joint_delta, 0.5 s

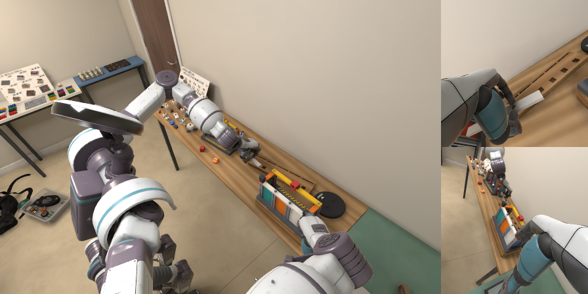R joints 72 122 -49 116 141 -57 -56, 431 -568 343, 0 0 -100, 71 70 0, 119, tips 21 -14 152, 30 130 154, 6 130 154. L joints 127 25 -113 115 49 -73 102, 695 -44 139, 4 0 -100, -100 -1 -4, 5, tips 24 -39 133, 27 -74 136, 9 -55 79. Torso joints 441. Camera 105 -689 1065, 39 62 -68, 78 -61 -11

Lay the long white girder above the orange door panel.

R498498498501498502500500t500500500i500500500m500500500 L541603501514538528422495t502486494i502514493m500499500 T503
